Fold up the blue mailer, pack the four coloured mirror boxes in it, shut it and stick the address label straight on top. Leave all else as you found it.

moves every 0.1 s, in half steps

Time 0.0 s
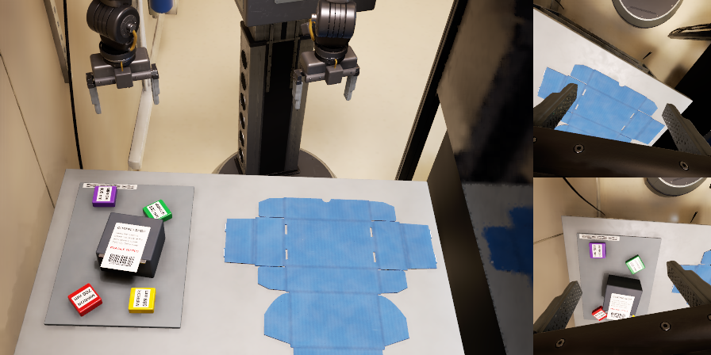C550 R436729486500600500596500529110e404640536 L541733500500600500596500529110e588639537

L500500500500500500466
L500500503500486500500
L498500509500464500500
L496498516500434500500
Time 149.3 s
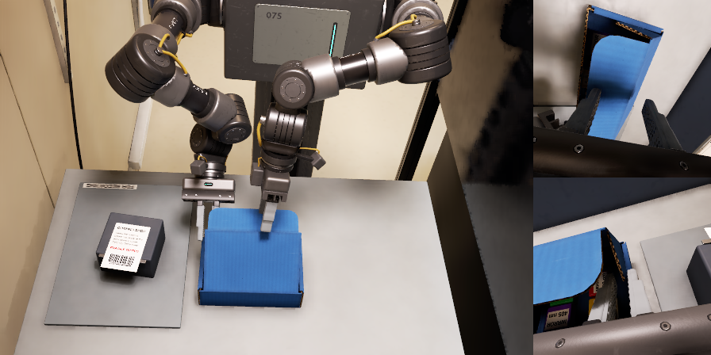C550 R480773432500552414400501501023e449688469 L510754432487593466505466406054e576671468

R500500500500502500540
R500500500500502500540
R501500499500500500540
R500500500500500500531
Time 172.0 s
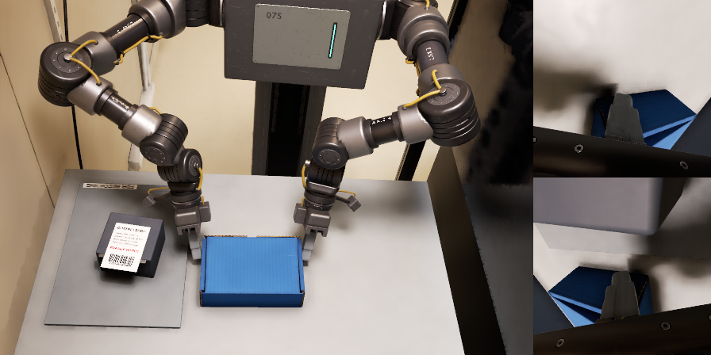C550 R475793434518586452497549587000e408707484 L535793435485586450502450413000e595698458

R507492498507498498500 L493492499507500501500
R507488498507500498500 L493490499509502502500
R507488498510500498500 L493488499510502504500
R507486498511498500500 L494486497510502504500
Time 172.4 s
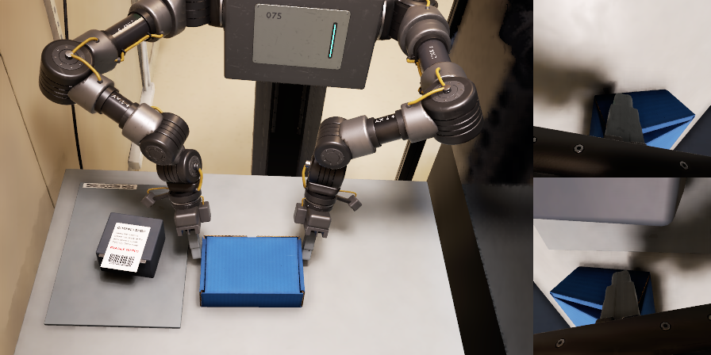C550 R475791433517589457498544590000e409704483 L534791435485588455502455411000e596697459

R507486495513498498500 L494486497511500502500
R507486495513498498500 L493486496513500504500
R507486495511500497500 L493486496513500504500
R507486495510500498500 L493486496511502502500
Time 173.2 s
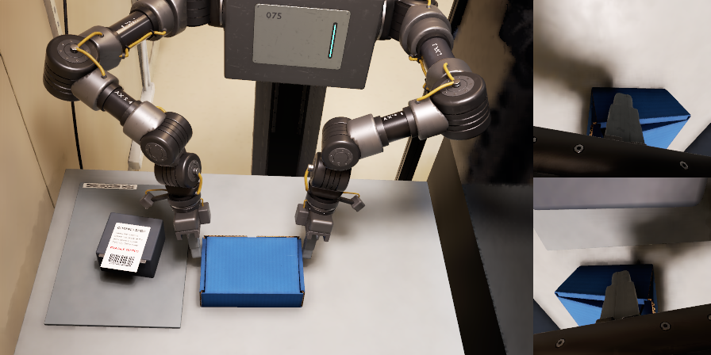C550 R475787432517593468497533594000e413700481 L535787433485593467502467406000e599694459

hold
hold
R489506517499500499540 L508506518497500500540e504496501
R476514535494502500540e470504521 L521514536493498499540e506500500
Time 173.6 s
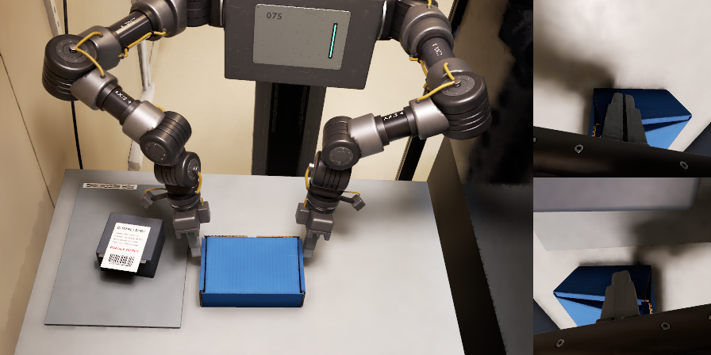C550 R474788434517593467497534594000e412700481 L536788435485593466502466406009e599694459

R475520545492508500540 L520520546492492500540e496506499
R492518541491518498540 L506520541493482502540
R508516527497538489540 L490516526496464510529
R519510512499556480540 L481510509498444517500
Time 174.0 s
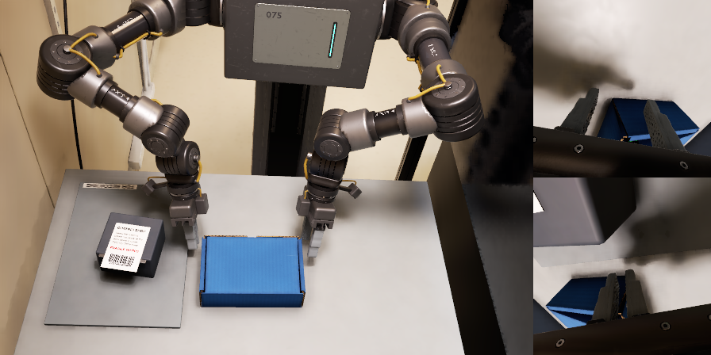C550 R473791440514591460516537591018e408703484 L536791442488591460520462410060e596696459

R525506499500568476540 L475506501498432526500
R528504499499572475535e541506473 L473504497498428526500e443514499
R528502499500566476500 L474502495498434523500e446510502
R527500498501554479500 L476502494498444520500e453508503
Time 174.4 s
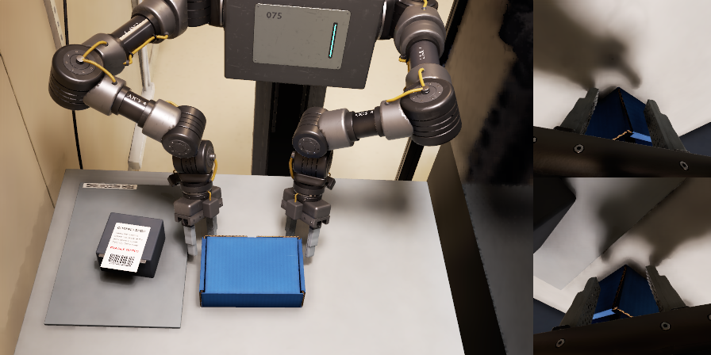C550 R478792440509589455560531573060e415704479 L531792441493589454564468430060e586699459

R521500498501534487500 L480502498498466514500
R514500497 L484500499
R511500500 L489498500
R508500500 L492498500500500500500
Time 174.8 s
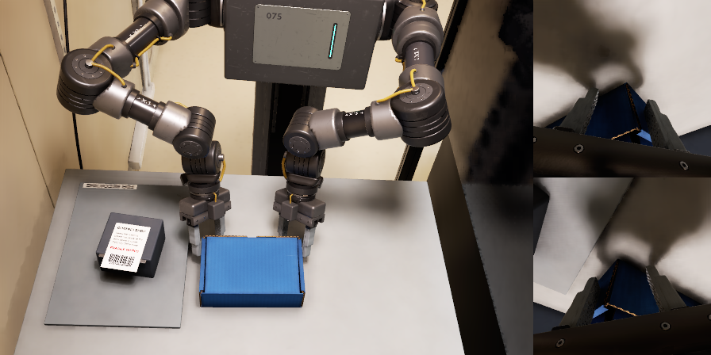C550 R481792440508588454569529566060e420705476 L528793441495588453572471437060e582700459

R507500501
hold
R504498501501498499500 L494496500503502500500
R504494501504498498500 L496494499504502501500
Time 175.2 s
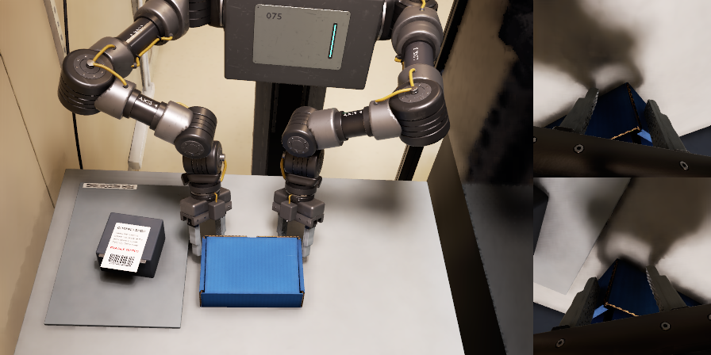C550 R481792440507589454569528566061e420704476 L528792441495589454573471438060e581700459

R506490500506498500500 L496490499507502501500
R507488498508498500500 L496488499507502501500
R507486498510496498500 L496486499510502501500
R507484498511496500500 L494484497511502502500
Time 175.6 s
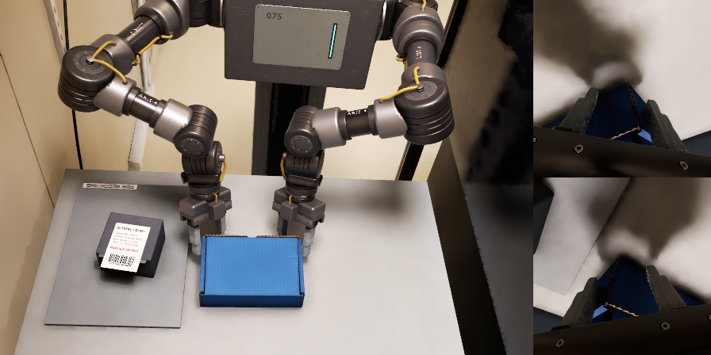C550 R481790439507591460569525568061e421702476 L528790440495591459573475436060e583698459

R506484497511498500500 L494484497511504502500
R507484495511498500500 L496484496511504502500
R507486495510498498500 L496484496510502501500
R506486497510496498500 L496486496509502502500
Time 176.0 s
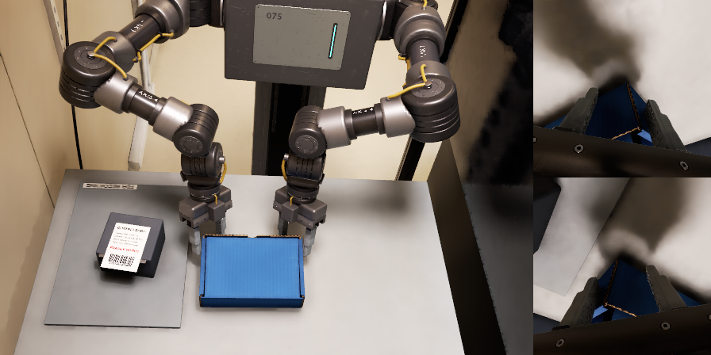C550 R481787438507594466570520569061e422700476 L528788440495594466573480435060e586697459

hold
hold
hold
R506494500504498498500 L496492499504502501500
R506490497507498498500 L496488499507502501500
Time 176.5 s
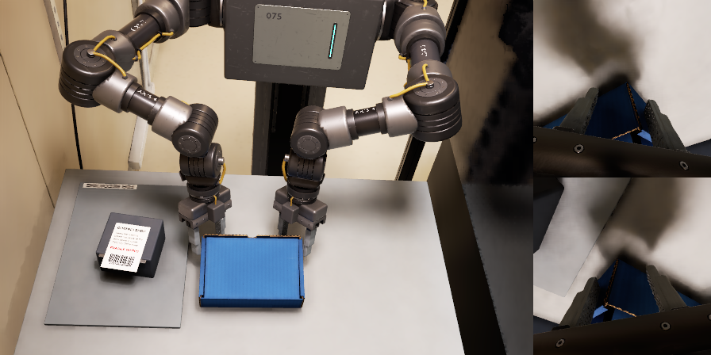C550 R481787438507595469569518570061e422699476 L528787439495595468573482434060e587696459

R505484494511498500500 L496484496511502502500
R505484494513498501500 L497484494513504501500
R507482493514498499500 L497482492516502501500
R505482491515498498500 L497480492516502501500
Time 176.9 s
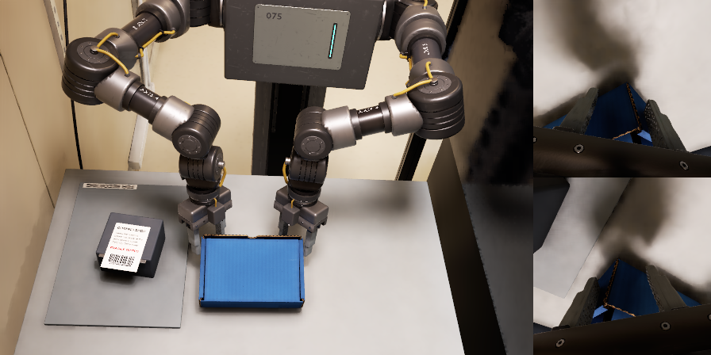C550 R481784437506597477570512571061e424696475 L528784438495597477573488433060e588695459

R504480490515496498500 L495480490516502504500
R504480490517496499500 L495480490516504504500
R507480490517498499500 L497480489517502502500
R507480490517498499500e525478493 L497480489516502501500
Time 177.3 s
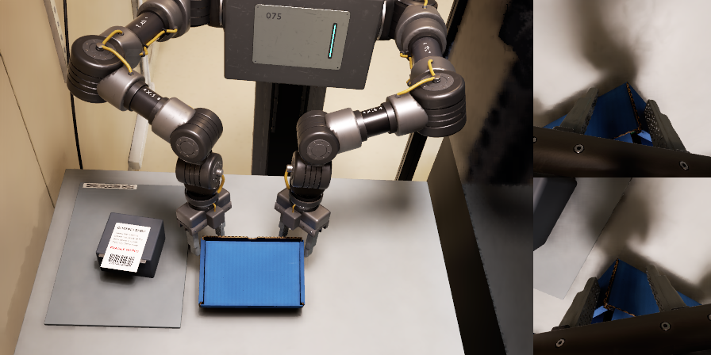C550 R481780435506599489569504572060e428694474 L528781436494599488573496432060e588693459

R505482488515498498500e529480492 L495480487516502501500
R505482488515498498500e532480492 L495482487517502502500
R507482487515498498500e538480491 L495482487517502502500e485486505
R507482487517496499500e541478491 L495482487516502504500e480482506
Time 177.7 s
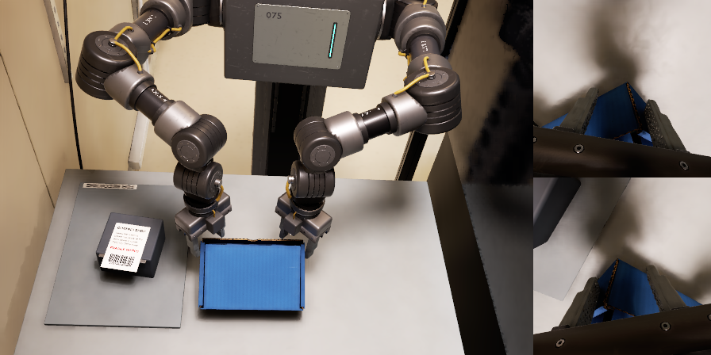C550 R481777432506600500570496572061e434690473 L528777434494600499573504432060e585692460

R505482486517496499500e544480491 L497482486516502504500e475482507
R505484486515498498500e546482491 L497482486516502504500e472486507
R507486487514498499500e548484492 L497486486514502502500
R507486487514498499500e548488492 L495486487514504502500
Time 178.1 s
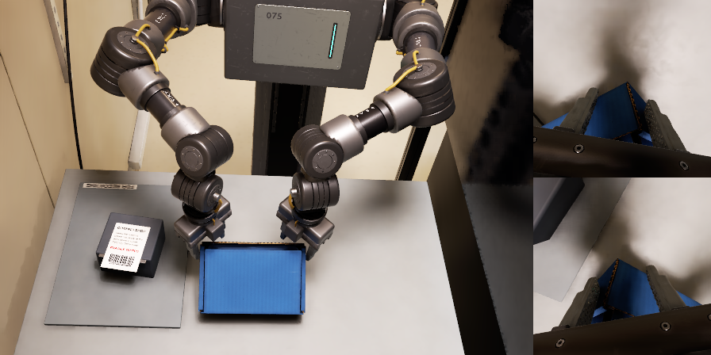C550 R481774430506599511569488571061e443686471 L528774431494599510573511433060e580689461

R505488488511498500500 L497488489511504502500
R505490488510498498500 L495490490509502502500
hold
hold
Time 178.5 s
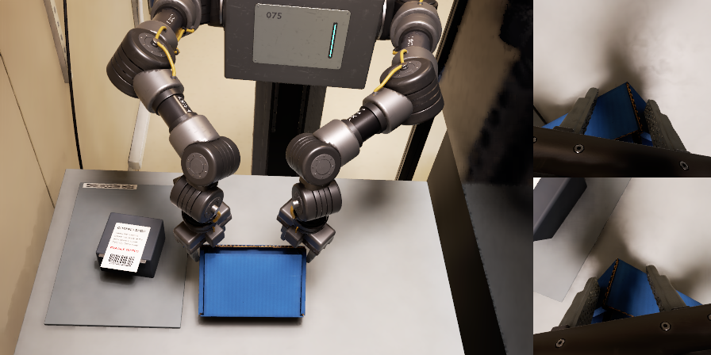C550 R481772428505598517570484570061e450686470 L528773429494598516573516434060e575689462

hold
R505504507494498497500 L496502504496502502500
R505508513489498498500 L495508512490502502500
R504514520481496496500 L496516519482504502500
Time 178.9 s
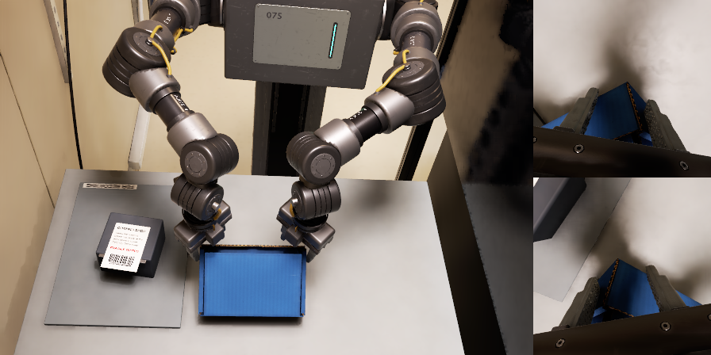C550 R481773429505599514570486570061e446686470 L528773430494599514573514434060e577689462

R504520522476498497500 L495520523475504501500e549496494
R505526527470498497500 L495524526469502501500e545496495
R505528527467498497500 L494528527468502503500
R504530525466498496500 L494530527468502503500
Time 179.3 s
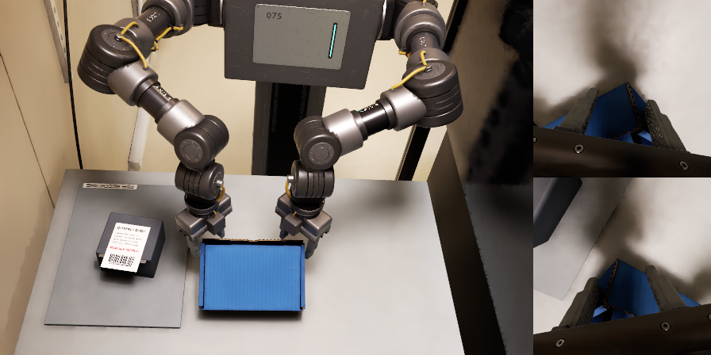C550 R481778433505600495569500572061e433687473 L528778434495600495573500432060e585689461

R505532524466498496500 L494532524466502501500
R504536522467498497500 L494534521466502501500
R505536521467496497500 L495536520467502500500
R505534518470496497500e480526504 L495534517469502501500
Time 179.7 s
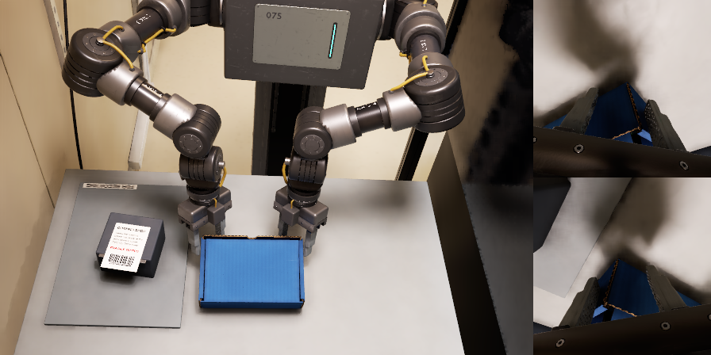C550 R481785437506596473569515571061e425692476 L528785438495596473573485433060e586692460

R505534515472498495500e485526502 L495532514472502501500
R506528511476498497500e489524500 L495528512476504502500
R506522508480498498500e493526499 L495522509480504501500
R506516505487498499500 L495514506486502501500
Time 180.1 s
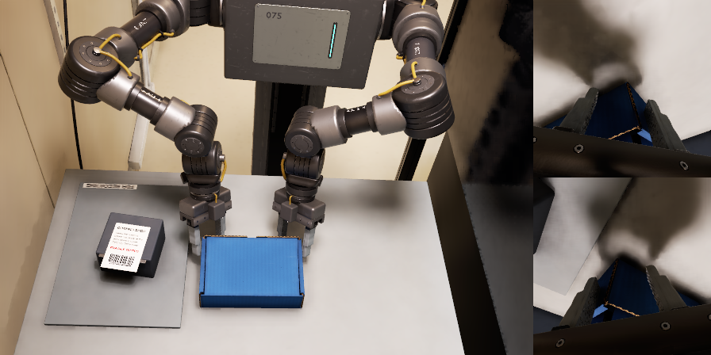C550 R481791439507590457569526567061e423697476 L528791440495590457573474437060e581696460

R504510504491498498500 L496510504492502500500
R497504503 L506504503496502502500
R487496502 L516496504500506500500
R479468502511498500500 L526468505508520497500
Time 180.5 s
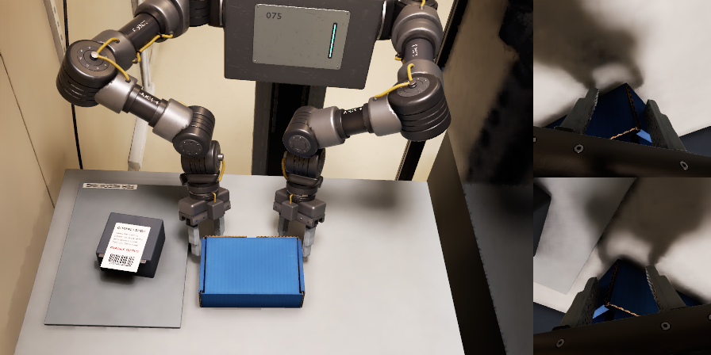C550 R480792440508588454569529566060e421699476 L529792441495588453573471438060e581696460

R476438502520496502500 L524436506518534495500e574440506
R479424499517486505500 L505418510522544496500e568430511
R477432498510470509500 L475418512523548499500
R473442491506440514500 L446430505520548502500
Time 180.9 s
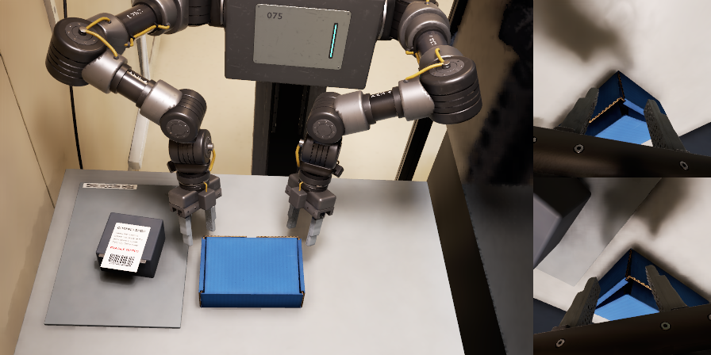C550 R475779440509593464561524575060e416689481 L530779443486594468552479417060e593685461

R468448481506416520500e472460531 L428446493520546502500
R463454472505402524500e487460523 L417470483520546502500
R463460466507398525500e502462513 L416490476520546502500
R463466463507398525500e514468502 L421516473519546504500
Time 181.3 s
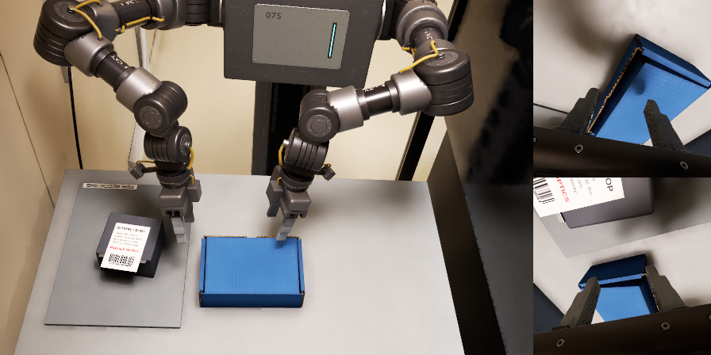C550 R468770435514596475503524597060e413682486 L515771440478597487523492403060e587684462

R463472458505398524500e531468493 L432534473516544504500
R460480455504398525500 L457538485513530504500
R460484452504398525500e553486475 L483530498
R461486451504398525500e557500468 L500520503503502500500
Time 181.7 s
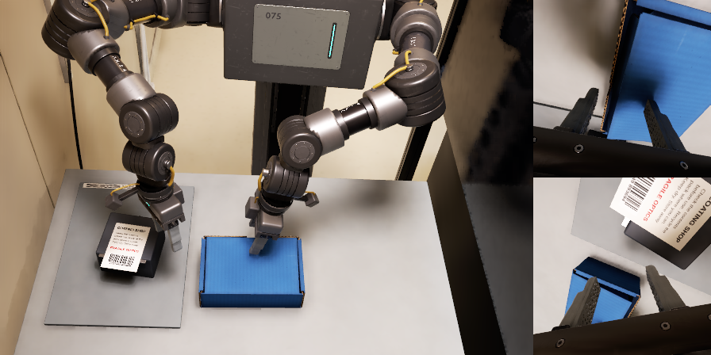C550 R460766426510599488436516576060e420676483 L505778437475597501502502400060e577690462

R464492453505400524500e561510464 L504514504
R472496460505418521500e557512468 L503512503
R476500470504438517500e542510479 L501514501
R488502483500466508500e524502489
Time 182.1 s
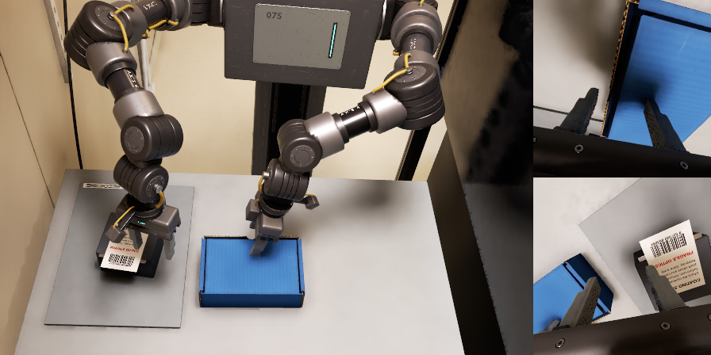C550 R454765418501600495404503529060e431678477 L506780437475597501502502400060e577692461

R495500493499486504500e510496498
Re503498500
hold
hold
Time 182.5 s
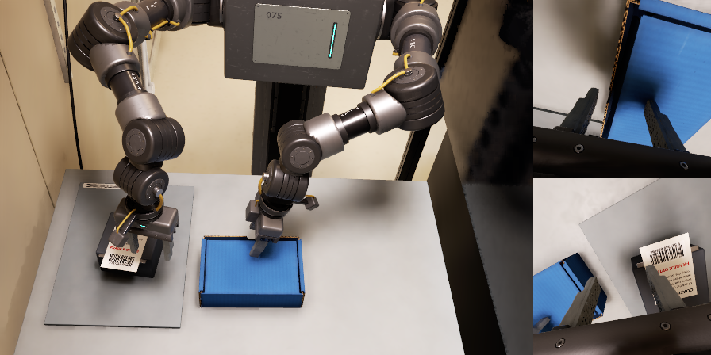C550 R454765417500600495403501523060e432678477 L506780437475597501502502400060e577692461

L501506501501500501500
L501510501503500503500
L501512501
L500510500503500500500
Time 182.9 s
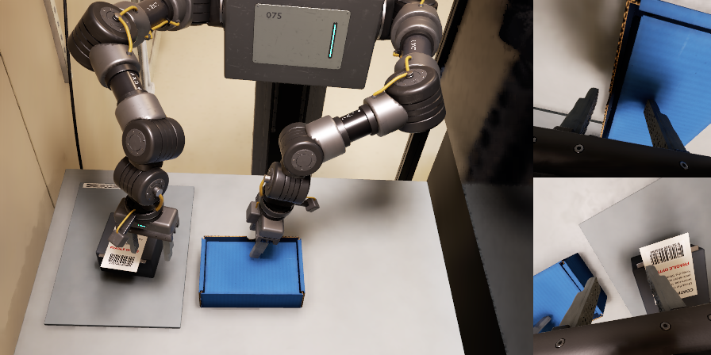C550 R454765417500600495403501523060e432678477 L506781437474597502502502400060e578693461

L500508500
hold
hold
hold
R500496500 L501502501
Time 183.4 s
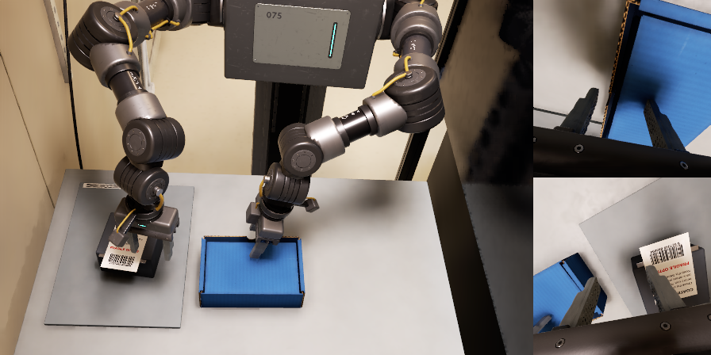C550 R454764417500600495403501523060e432678477 L506782437474597502502503400060e577693461

R500486500e500486500 L501492501e500488500
R500470500e500470500 L501476501e500472500
R500454500e500456500 L499456501e500456500
R501442501e501448501 L500442503e500448500
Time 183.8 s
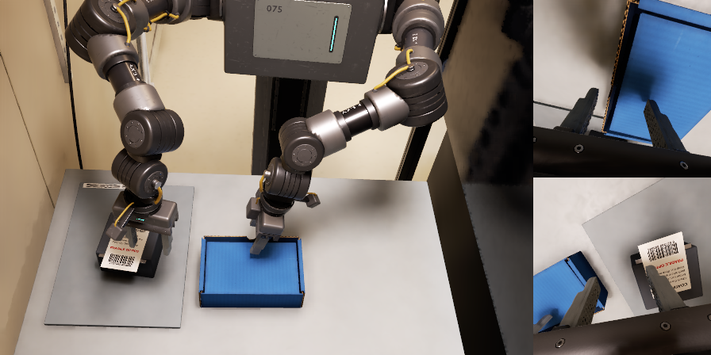C550 R454758417500600495403501523060e432673477 L506776438474597503502503400060e577688461

R501442501e501448501 L500442503e500446500
R500452500e500452500 L500450500e500452500
R500454500e500454500 L500452500e500452500
R500456500e500454500 L500454497e500454500
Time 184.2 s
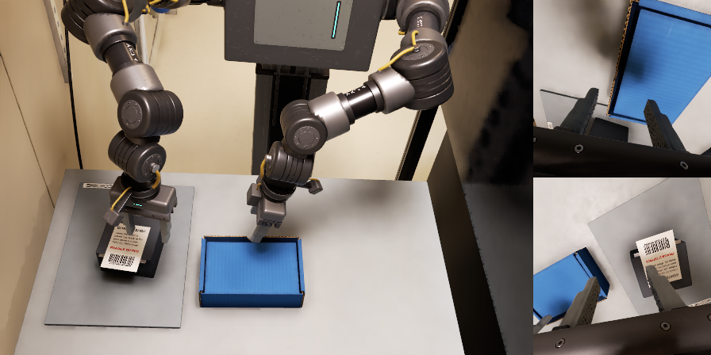C550 R454747417500600495403501523060e432663477 L506765438474597503502503400060e577678461

R500454500e500456500 L500456500e500454500
R501456501e500456500 L501458501e500458500
R500456500e500456500 L501456501e500456500
R500464500e499460499 L500464500e500462500
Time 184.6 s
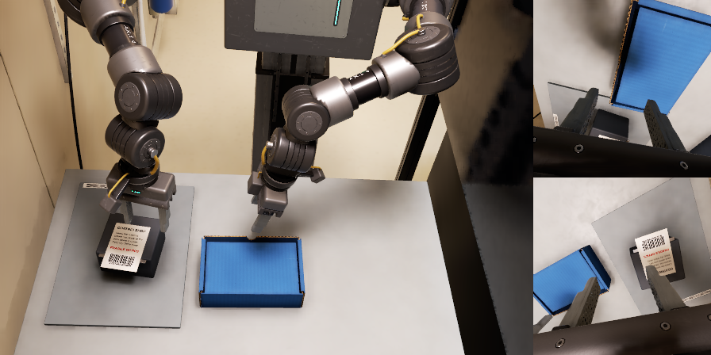C550 R454739417500600495403501523060e432654477 L506757438474597503502503400060e577669461

R500478500e497472497 L500478500e499474499
hold
L500500500
hold
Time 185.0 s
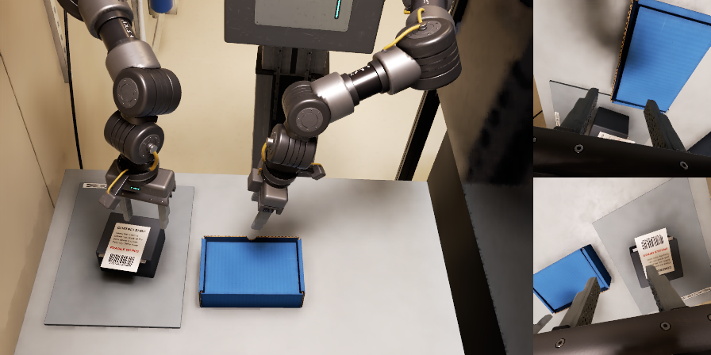C550 R454737417500600495403501523060e432651477 L506755438474597503502504400060e577666461

hold
hold
B500500501
B503500511
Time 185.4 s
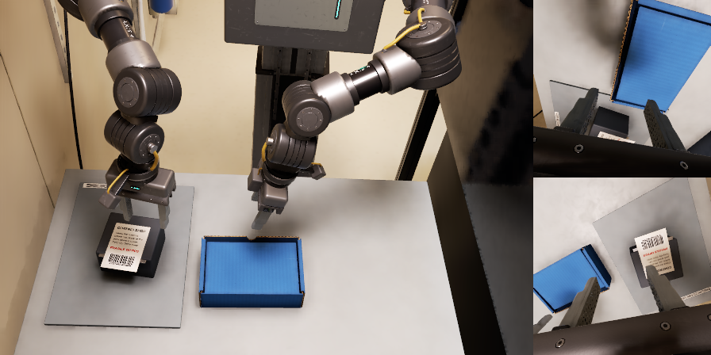C550 R454737417500600495403501523060e432650477 L506755438474597503502503400060e577666461

B508500529
R506500497 L506500497 B512500544
B513501548
B512500542
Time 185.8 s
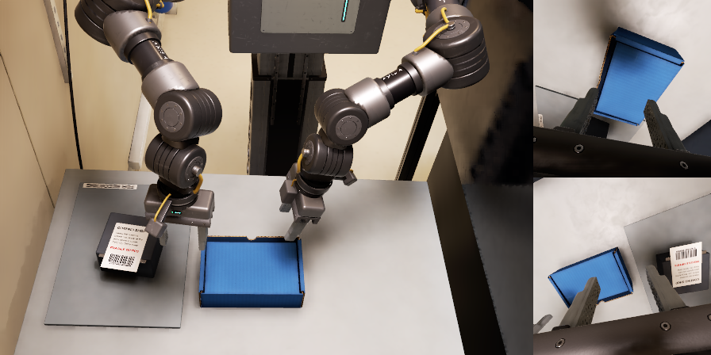C550 R476737403501600495401501510060e444650462 L524755430474597500515504401060e590666463

B507500525
hold
R486496509 L486496509
hold
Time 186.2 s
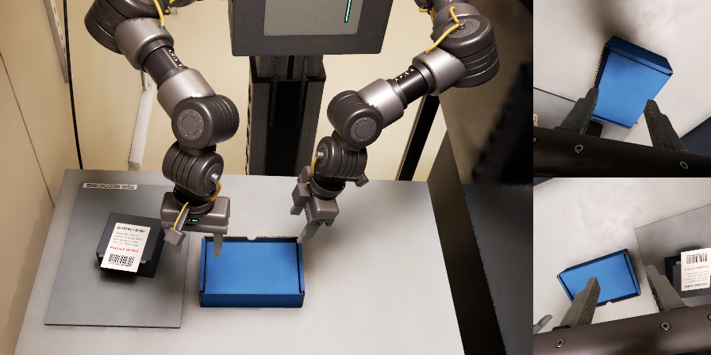C550 R478737402501600495400501508060e448650457 L526755430474597499517503402060e594666463

hold
hold
R487500505500500500496 L502510489489514500460 B500500500
R458500519501494499500 L492518482474530498460
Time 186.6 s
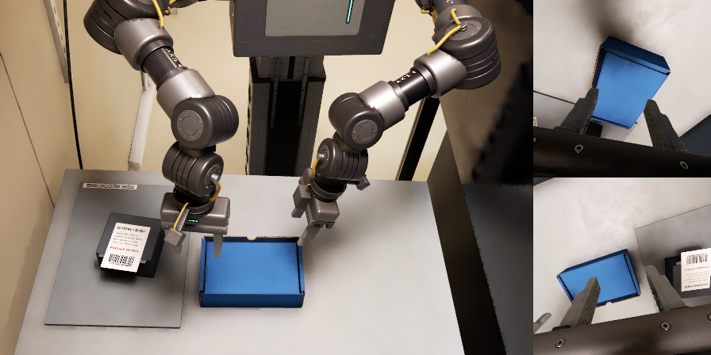C550 R478737402500600495400501507060e447650457 L528756428474596496512499401060e594666463

R423502533508468497500e438502517 L482530472457550496460
R405506541517438494500e441506516 L477538463445564495500
R401516539521418492500 L483544454439572495500
R408522538524410492500e470514505 L487544452440570497500
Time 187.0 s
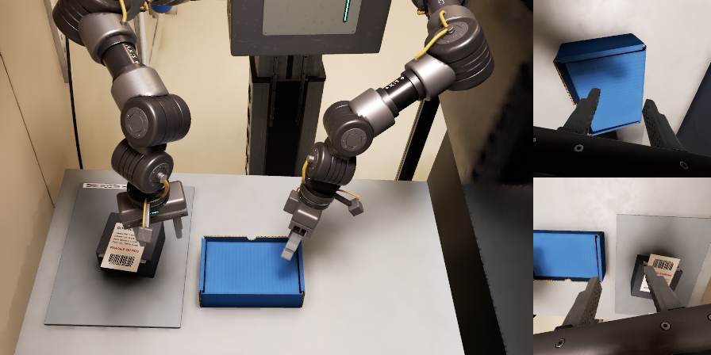C550 R459739410505600507406507466056e435651461 L523764421470592473469464412049e592668463

R414534537525408491500 L493536461450558498460e517536494
R418546536525406491500e509532484 L495528473462542497460e521538495
R423566533525406491500e529546475 L497514486477524498500
R437580527524408492500e541564467 L497506494
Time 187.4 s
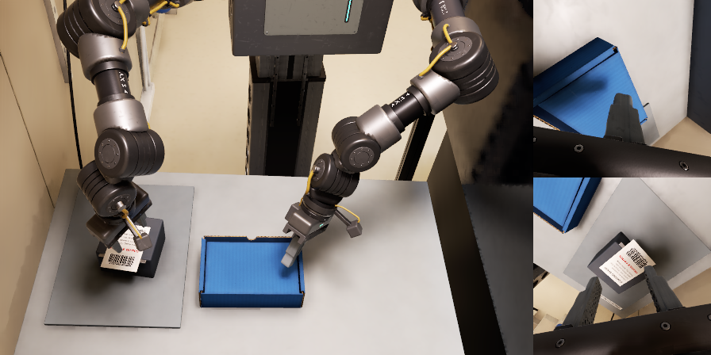C550 R443750417500596526446522419056e436657458 L522769416463585462448448433000e595674462

R454594520524410492500e550586464
R472596512521418492500e557598465
R486584506513446495500e537584477
R494562503e517554491
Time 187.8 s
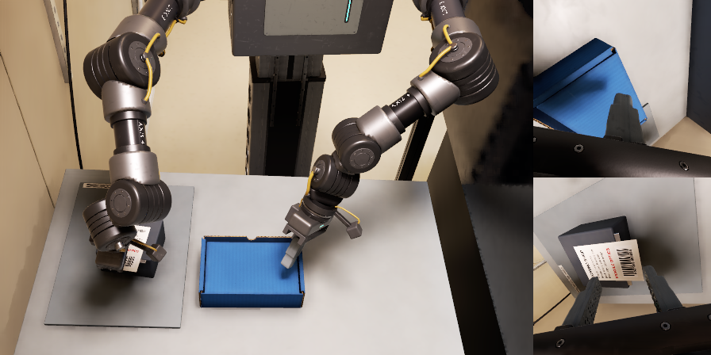C550 R438767419491593536488535407056e445674452 L522769415463585462448447433000e595674462

R497534503500496500500
hold
hold
hold
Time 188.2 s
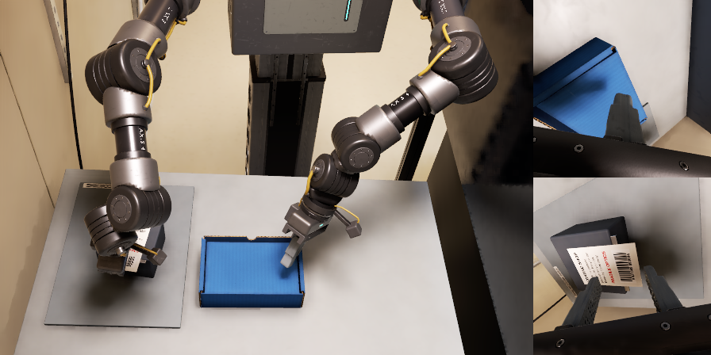C550 R438770419490593536488535407056e446677452 L522769416463585462448447433000e595674462

hold
hold
R498518509
R496536516500502500500
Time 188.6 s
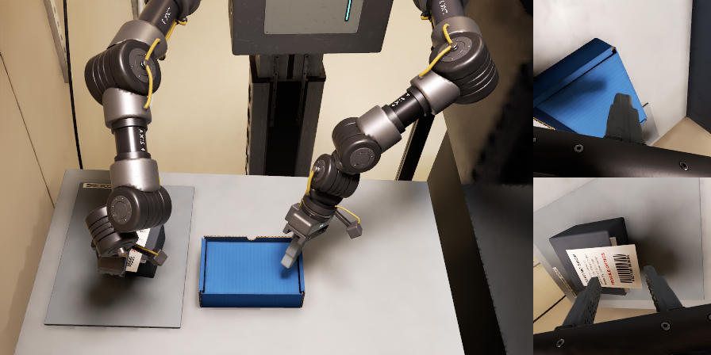C550 R438771419490593535488534407056e445678452 L522769416463585462448447433000e595674462

R496542519
R496532513
R499520507
R500508506
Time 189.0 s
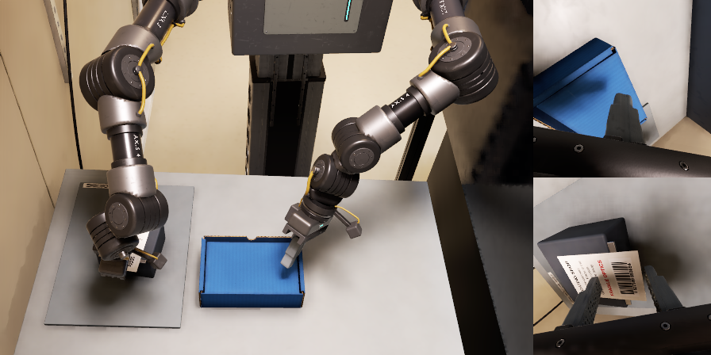C550 R437778422491593536487535407056e442681452 L522769416463585462448447433000e595674462

R500496503
R499488501
R500484500
R500484503
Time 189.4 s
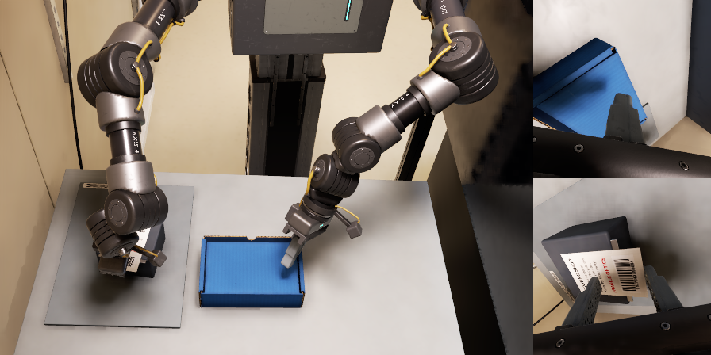C550 R437776422491593536487534407056e442680453 L522769416463585462448447433000e595674462

R500486506
R502488507
hold
hold
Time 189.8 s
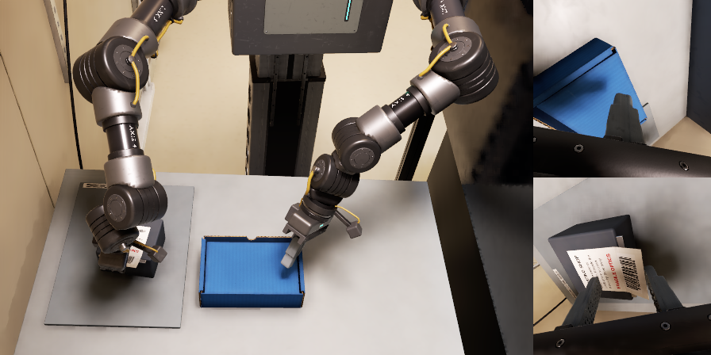C550 R437774423491593536487534407056e440677453 L522769416463585462448447433000e595674462

R501500501
hold
hold
R500498500500500500460
R500498500500500500460
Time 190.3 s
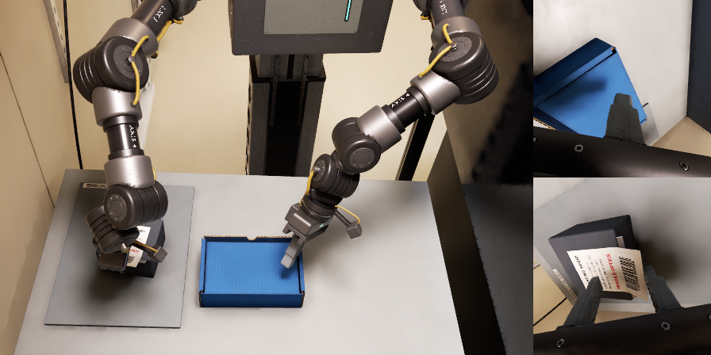C550 R437774423491593535487534407047e440677453 L522769416463585462448447433000e595674462

R500500503500500500460
R502504507500500500460
hold
hold
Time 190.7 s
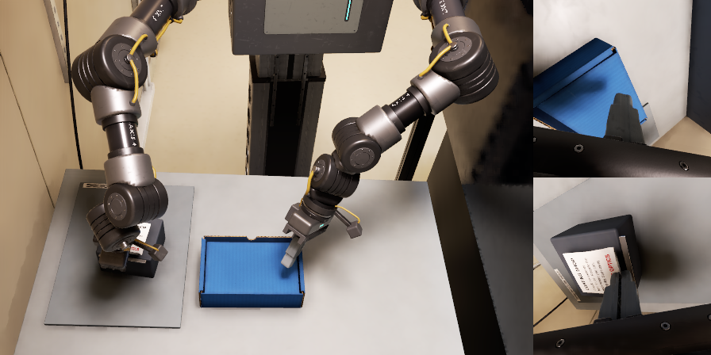C550 R437773424491593535487534407000e439677453 L522769416463585462448447433000e595674462

hold
hold
R499500499
R499490499
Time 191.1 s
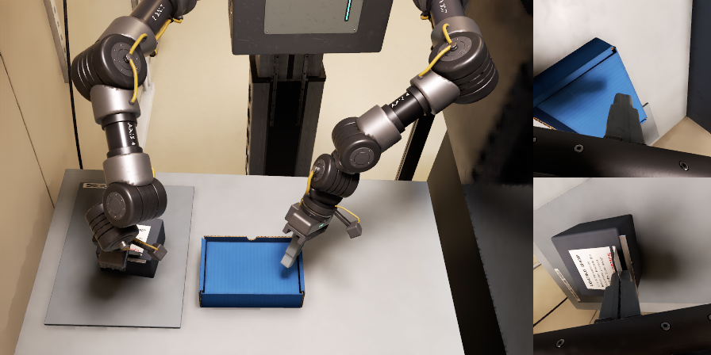C550 R437773424491593536488534407000e439677454 L522769416463585462448447433000e595674462

R500474503
R502454510
R504438517
R502426521
